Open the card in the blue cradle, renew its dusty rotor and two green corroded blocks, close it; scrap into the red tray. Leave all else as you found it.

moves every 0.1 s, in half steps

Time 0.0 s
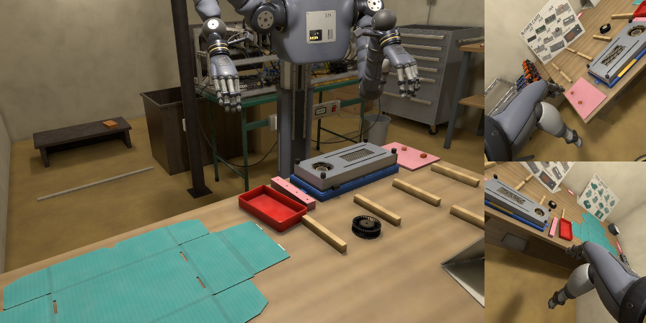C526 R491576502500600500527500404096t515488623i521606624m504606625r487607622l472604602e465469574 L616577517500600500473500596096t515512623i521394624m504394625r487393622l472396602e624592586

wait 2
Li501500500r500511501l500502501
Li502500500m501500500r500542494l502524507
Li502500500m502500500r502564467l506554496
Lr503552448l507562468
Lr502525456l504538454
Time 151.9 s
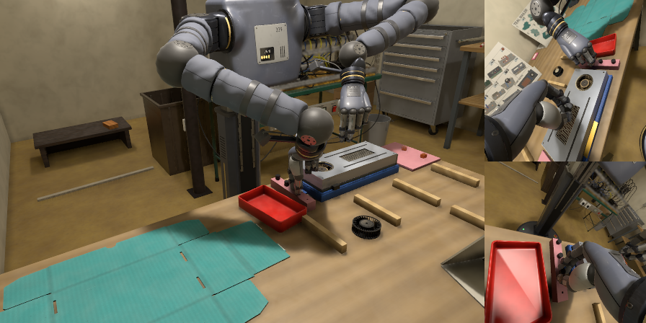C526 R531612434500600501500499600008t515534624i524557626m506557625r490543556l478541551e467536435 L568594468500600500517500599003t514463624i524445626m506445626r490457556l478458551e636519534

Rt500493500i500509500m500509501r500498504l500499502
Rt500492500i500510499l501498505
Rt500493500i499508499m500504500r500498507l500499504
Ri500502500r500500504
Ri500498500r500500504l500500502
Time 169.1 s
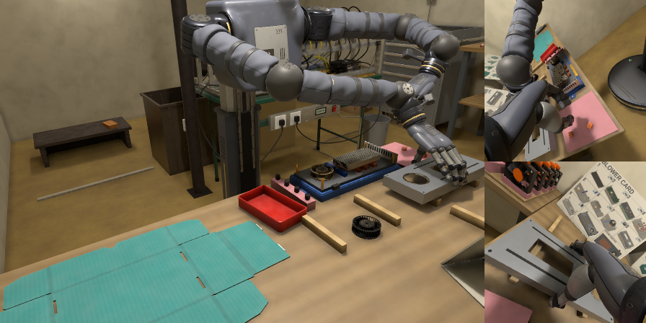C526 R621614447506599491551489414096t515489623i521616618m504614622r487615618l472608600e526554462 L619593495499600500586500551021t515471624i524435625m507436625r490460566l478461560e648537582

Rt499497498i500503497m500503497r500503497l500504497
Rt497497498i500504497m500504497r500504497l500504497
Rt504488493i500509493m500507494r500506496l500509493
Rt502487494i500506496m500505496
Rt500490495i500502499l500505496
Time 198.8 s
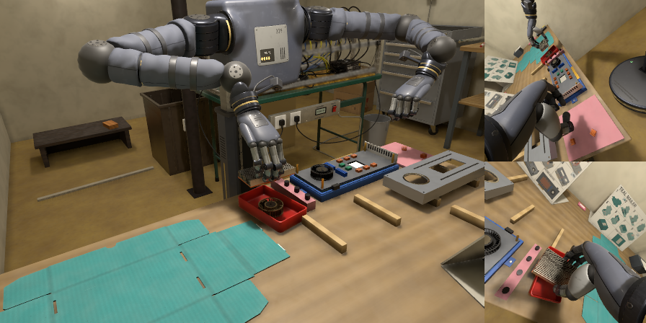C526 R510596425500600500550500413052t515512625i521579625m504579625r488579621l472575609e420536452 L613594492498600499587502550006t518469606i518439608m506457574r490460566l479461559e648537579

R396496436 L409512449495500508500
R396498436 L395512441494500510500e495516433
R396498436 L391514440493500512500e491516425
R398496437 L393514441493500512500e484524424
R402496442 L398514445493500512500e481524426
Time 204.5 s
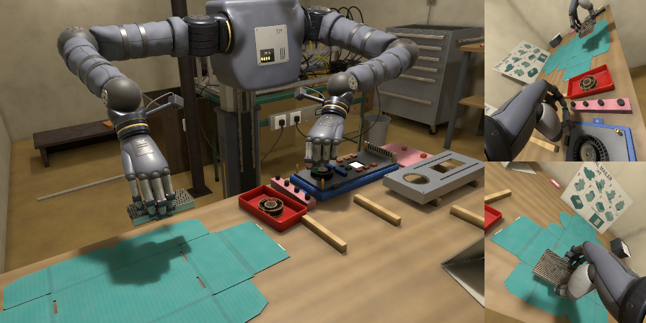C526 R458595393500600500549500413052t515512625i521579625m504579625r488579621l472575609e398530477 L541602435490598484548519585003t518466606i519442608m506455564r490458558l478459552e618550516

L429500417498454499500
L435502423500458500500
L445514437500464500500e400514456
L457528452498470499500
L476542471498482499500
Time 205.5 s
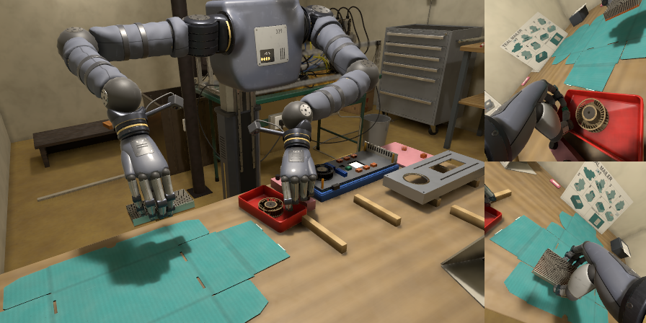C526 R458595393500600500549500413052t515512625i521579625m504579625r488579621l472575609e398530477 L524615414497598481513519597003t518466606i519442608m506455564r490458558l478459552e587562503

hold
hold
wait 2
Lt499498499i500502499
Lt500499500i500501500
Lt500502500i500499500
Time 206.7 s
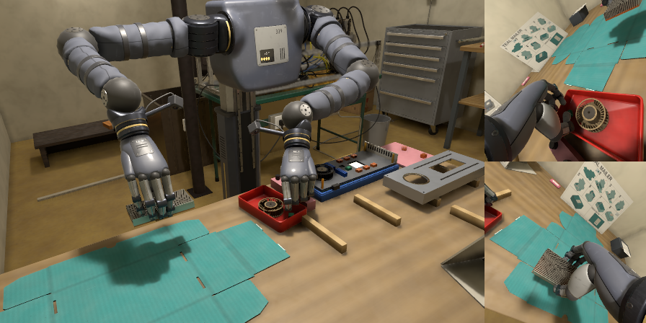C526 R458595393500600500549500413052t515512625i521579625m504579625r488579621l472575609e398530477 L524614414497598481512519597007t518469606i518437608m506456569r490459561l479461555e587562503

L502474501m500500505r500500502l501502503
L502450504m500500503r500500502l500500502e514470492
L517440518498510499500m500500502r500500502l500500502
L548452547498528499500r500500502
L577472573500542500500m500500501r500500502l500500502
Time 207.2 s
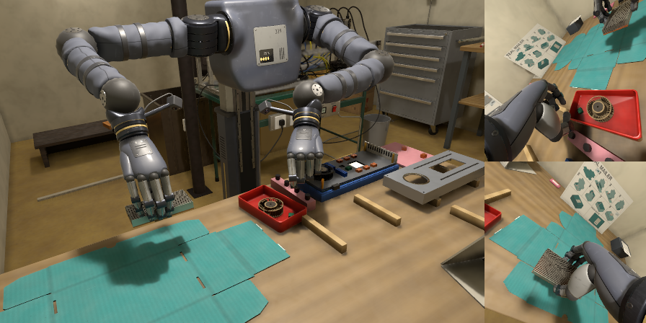C526 R457596393500600500549500413052t515512625i521579625m504579625r488579621l472575609e398530477 L530603421496598481526520595007t518469606i518437608m506457574r490459564l479461558e597556504

L590488586500548500500t499500500e630470564
L592498589499552502500r500500502
L591500588501554503500r500501501
L586500585502552501500
L582498580500548500500
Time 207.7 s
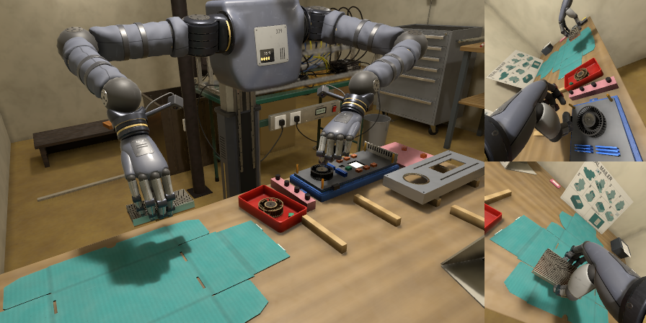C526 R458595393500600500549500413052t515512625i521579625m504579625r488579621l472575609e398530477 L553602444487598484566520573007t517469606i518437608m506456574r490460566l479461559e628546524

L577500573499544502500
L570502566501538503500
L557508555501534503500
L540524542501526503500
L524536525502516501500
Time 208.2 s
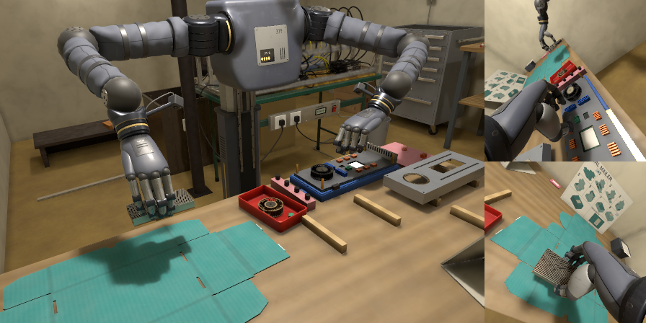C526 R458595393500600500549500413052t515512625i521579625m504579625r488579621l472575609e398530477 L568605459481598488584522550007t517469606i518437608m506456574r490460566l479461559e638549541

L511538509
L503528502
L500514500
hold
L499500502
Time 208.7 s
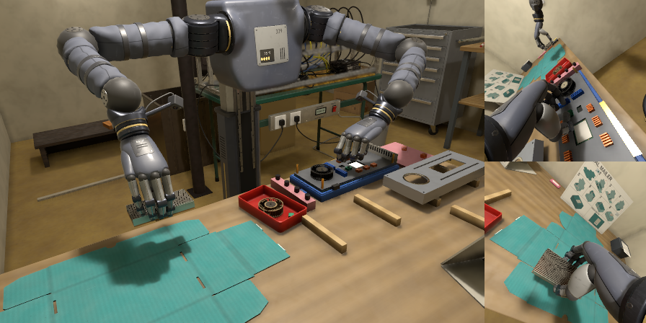C526 R458595393500600500549500413052t515512625i521579625m504579625r488579621l472575609e398530477 L569610459481598489585522549007t517469606i518437608m506456574r490460566l479461559e637553542

hold
L502504501
L502516501
L500524500
L499522502
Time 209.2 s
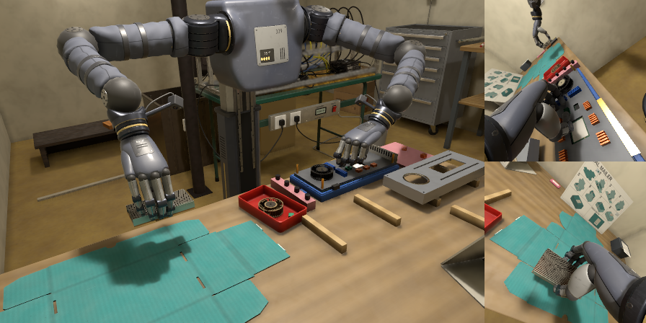C526 R458595393500600500549500413052t515512625i521579625m504579625r488579621l472575609e398530477 L569614459481598489585522549007t517469606i518437608m506456574r490460566l479461559e637555542

L502514501e498502499
hold
L499502502
Li499501500
hold
Lt500496501i500505500
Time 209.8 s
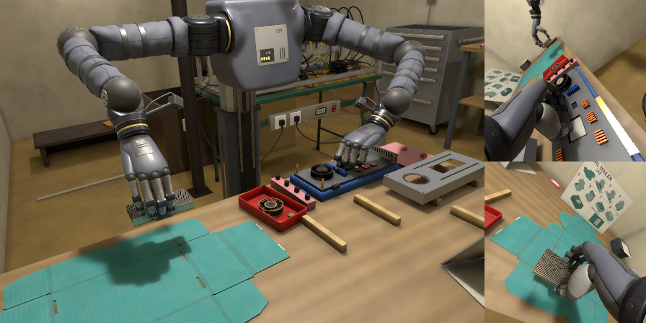C526 R458595393500600500549500413052t515512625i521579625m504579625r488579621l472575609e398529477 L569615460481598489585522549006t517468606i518437608m506456574r490460566l479461559e636555542

Li501506500
hold
Lt501502500i500501499
Lt501499498i500503497m500500499r500500499l500499499
Lt501498498i501504497m500500497r500500497l501500497
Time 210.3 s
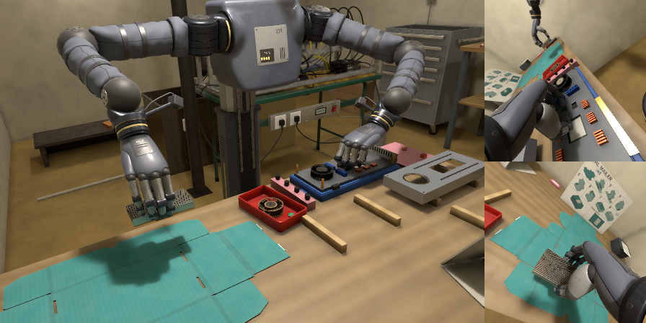C526 R458595393500600500549500413052t515512625i521579625m504579625r488579621l472575609e398529477 L569615460481598489585522549003t517467606i518441608m506456574r490460565l479461559e636555542

Lt501497498l501499497
L502500501m500500497r500500497
Lt500497499m500500497r500500497l500500498
Lm500500497l500500498
Lm500500497r499500497l500500498
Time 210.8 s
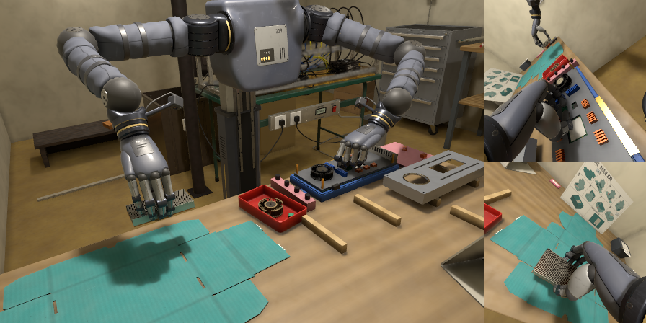C526 R458595393500600500549500413052t515512625i521579625m504579625r488579621l472575609e398529477 L569615460481598489585522549003t518466606i519441608m507456569r491460561l479461555e636555542

hold
L502496501m500500497r500499498l500499498
L500492500
L500488500
L500476500t500496498i500504499m500499499r499499499l500499499
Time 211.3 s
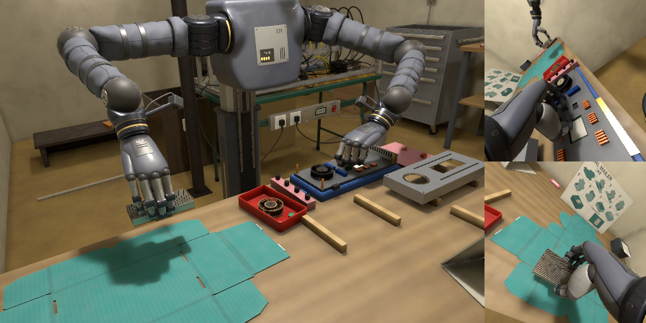C526 R458595393500600500549500413052t515512625i521579625m504579625r488579621l472575609e398529477 L569614460481598490585521549003t518466606i519441608m507456565r490459558l479460553e637555542

L500454500
L486442489500492500500
L458450462500478500500e492450460
L434468439500466500500e475444432
L422484429501462498500e458468424
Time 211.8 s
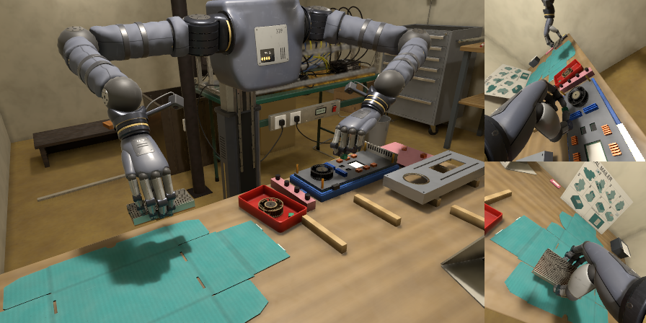C526 R458595394500600500549500413052t515512625i521579625m504579625r488579621l472575609e398529477 L561602452483598487577521561003t517466606i518441608m507455565r490458558l478459552e635544533

L420494425501460498500e444502424
L417498421500456500500e429526424
L417498419498454499500
L414500419498452499500
L412500418498452499500
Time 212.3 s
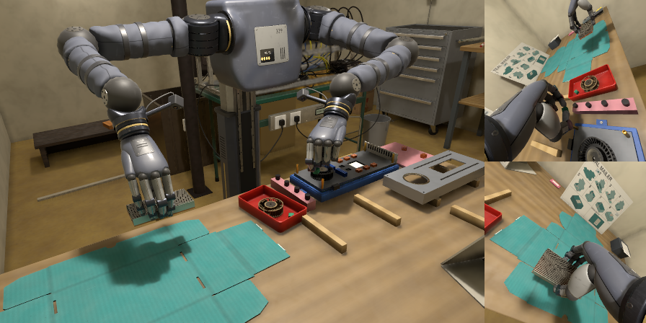C526 R458595393500600500549500413052t515512625i521579625m504579625r488579621l472575609e398529477 L539602430490598483547520586003t517466606i518441608m507455565r490458558l478459552e615550513

L417500421500456500500e385528439
L425502428500458500500e382516447
L437514439498464499500e390514461
L450528452498472499500e403516474
L472544473501482498500e433522490
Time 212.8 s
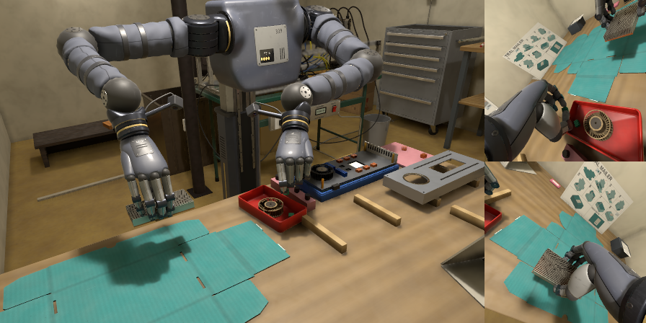C526 R458595393500600500549500413052t515512625i521579625m504579625r488579621l472575609e398530477 L521603413496598481518519596003t517466606i518441608m507455565r490458558l478459552e585555500

L489552491e462524500
L501548498
L503536502
L501518503
hold
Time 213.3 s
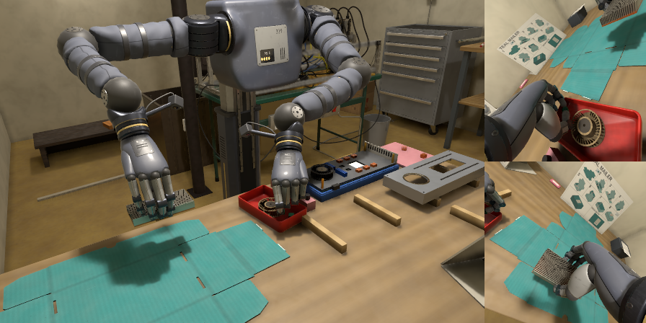C526 R458595393500600500549500413052t515512625i521579625m504579625r488579621l472575609e398530477 L519615411498598481513519597003t517466606i518441608m507455565r490458558l478459552e580560500

hold
hold
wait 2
Ri500479496m499488497r501494499 L503498499
hold
hold
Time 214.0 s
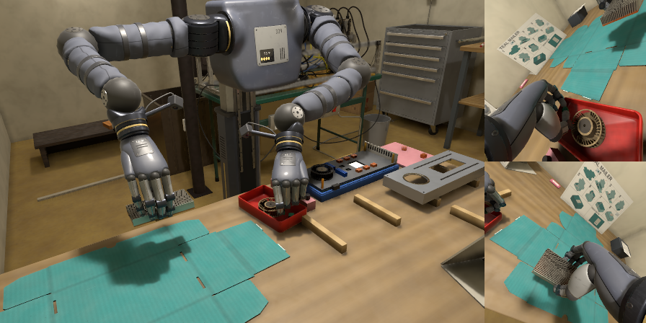C526 R458595393500600500549500413052t515512625i521579625m503579625r488579621l472575609e398530477 L519615411498598481513519597003t517466606i518441608m507455565r490458558l478459552e580560500

Lr500499500
Lt500498499i500502499
Lt500501500i500499500r500501500
Lt500502500i500498500r500501500
Lt500504501i500497500
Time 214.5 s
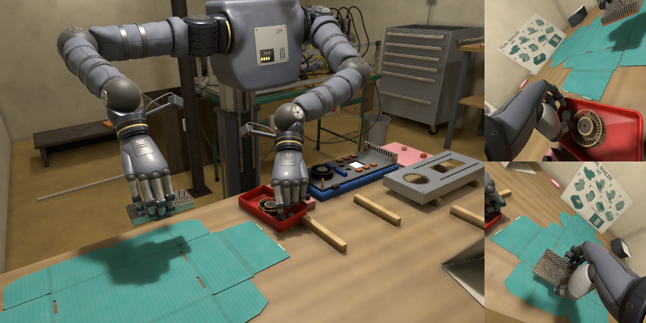C526 R458595393500600500549500413052t515512625i521579625m503579625r488579621l472575609e398530477 L519615410498598481513519597005t517468606i518440608m507455565r490459558l478459552e580560500

Lt500504500i499494500m500501503r500500502l500501502
Lm500501506r500501504l501502503
Lm500501507l501503503
Li500500499m500500506l501501504
L501496503r500500502l500500504
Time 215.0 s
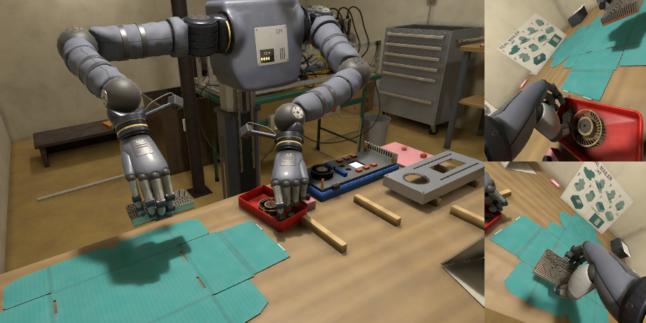C526 R458595393500600500549500413052t515512625i521579625m503579625r488579621l472575609e398530477 L519615411498598481513519597010t517471606i517435608m507457573r490460562l479461556e580560500

L501488503r500500502
L503468502m500500501r500500502
L505442503r500500502l501500502
L529440518500506500500r500500502
L568458543503516499500r500500502e599476520
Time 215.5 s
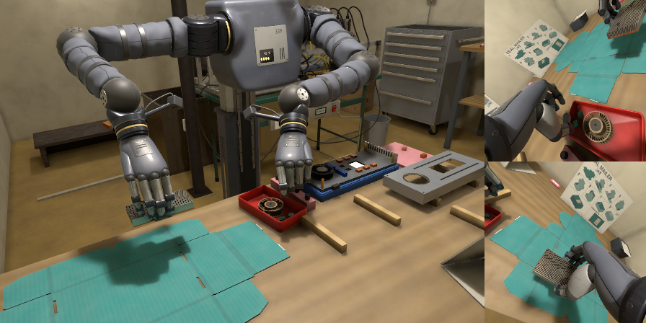C526 R457596393500600500549500413052t515512625i521579625m503579625r488579621l472575609e398530477 L523604413498598481516519597010t517471606i518436607m507457574r490460565l479461560e586556500

L597480559504524500500e625480539
L608492569506526499500e627482554
L610498570506528499500e619480563
L607500570506528499500e610476570
L607500570506528499500
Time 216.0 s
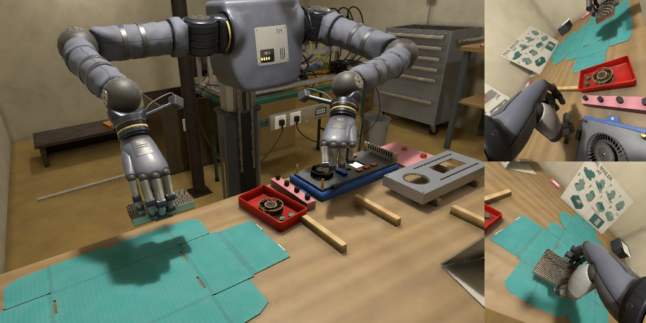C526 R458595393500600500549500413052t515512625i521579625m503579625r488579621l472575609e398530477 L548602430495599486537515592010t517471606i518436607m507457574r490460566l479461560e618550515

L609502571507528497500
L610502570507526497500
L610500570506526499500
L609500571506528499500
L608500569507528497500
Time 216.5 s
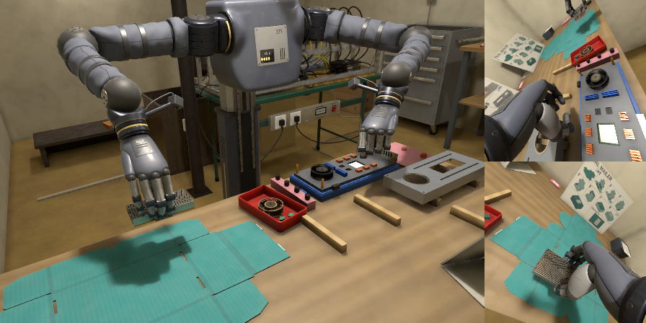C526 R458595393500600500549500413052t515512625i521579625m503579625r488579621l472575609e398530477 L580602451495600492561510579010t517471606i518436607m507457574r490460566l479461560e638544538

L608500569507528497500e538492581
L608500569505528496500e531498579
L610502570505526496500e524502574
L609502571505526496500e519498567
L604500568505526496500
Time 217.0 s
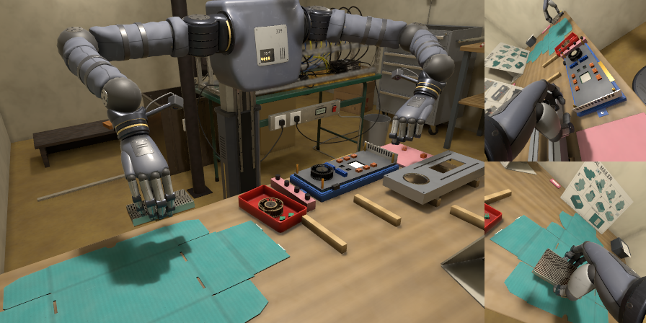C526 R458595393500600500549500413052t515512625i521579625m503579625r488579621l472575609e398530477 L606602468497600496577505563010t517471606i518436607m507457574r490460566l479461560e646543559

L600500563505526496500
L591502558504524498500
L582504554504520498500
L563514542502516497500
L542530527502510497500e500502507
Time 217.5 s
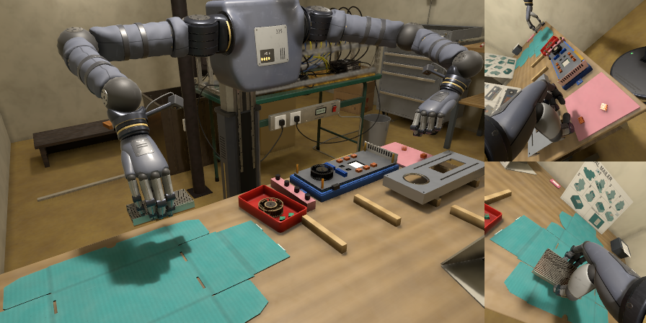C526 R458595393500600500549500413052t515512625i521579625m503579625r488579621l472575609e398530477 L630604484499600499589501546010t517471606i518436607m507457574r490460566l479461560e647544569

L524540515501506498500e498508499
L510538504e498510496
L502526501
Rm501487497r500495500 L499510502
hold
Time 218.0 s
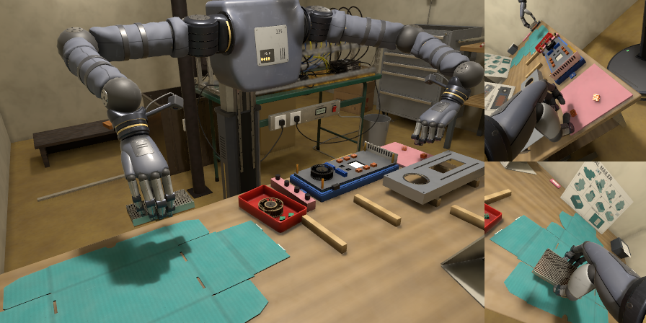C526 R458595393500600500549500413052t515512625i521579625m503579625r488579622l472575609e398530477 L632610485500600499590501544010t517471606i518436607m507457574r490460566l479461560e647546568

hold
L502502501
L502516501500498500500
L500530500500494500500
L501534498501494498500
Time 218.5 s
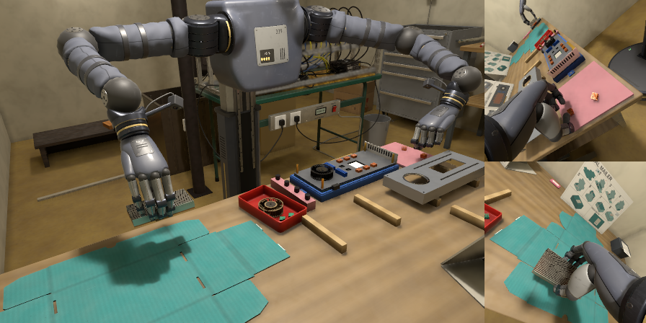C526 R458595393500600500549500413052t515512625i521579625m503579625r488579622l472575609e398530477 L632614485500600500589501546010t517471606i518436607m507457574r490460566l479461560e646547568

L500532500501496498500
L500526500
L500518500
L500510500
hold
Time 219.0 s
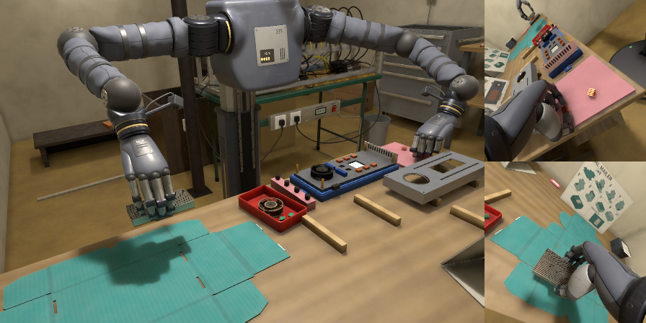C526 R458595393500600500549500413052t515512625i521579625m503579625r488579622l472575609e398530477 L632620484500600500588500547010t517471606i518436607m507457574r490460566l479461560e646550567

hold
hold
Lt500495500i500505500
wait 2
Li500505500
Lt500503500i500501500
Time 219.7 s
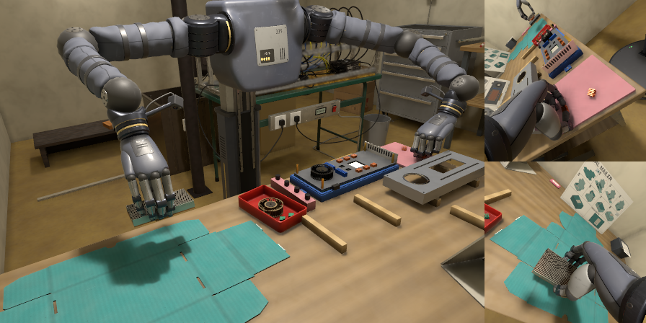C526 R458595393500600500549500413052t515512625i521579625m503579625r488579622l472575609e398530477 L632620484500600500588500547003t517467606i518440608m507457574r490460566l479461560e646550567

Lt501500499i501502499m500500499r500500499l500500499
Lt501497498i501503498m500500497r500500497l500500497
Ll501500497
Lt500496499i500505498m500500497r500500497
Lm500500497r500500497l501499497
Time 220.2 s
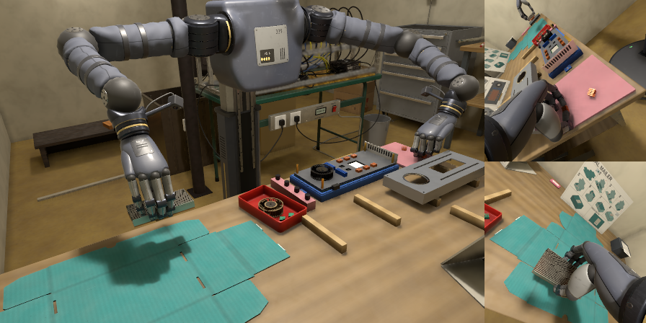C526 R458595393500600500549500413052t515512625i521579625m503579625r488579622l472575609e398530477 L632620484500600500588500547003t518467606i519441607m507457571r490460563l479461557e646550567

Lm500500497
Li501505498m500500497r500500497
Lm500500497r500499497l500500498
hold
Lm500500497r500499498l500500498
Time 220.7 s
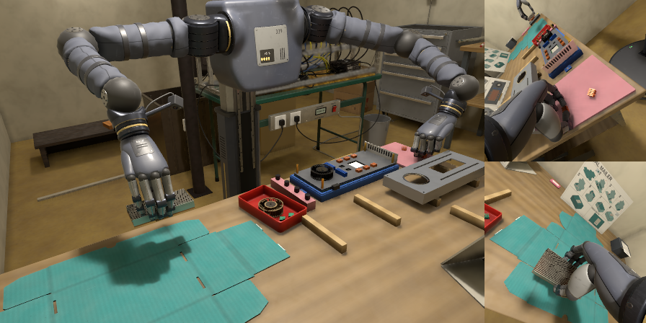C526 R458595393500600500549500413052t515512625i521579625m503579625r488579622l472575609e398530477 L632620484500600500588500547002t518467606i518442608m507456566r490459558l479460553e646550567

L499502502
hold
Lm500499498r500499499l500499499
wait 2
L502498501m500499500r499499499l500499499
L502494501
L500488500
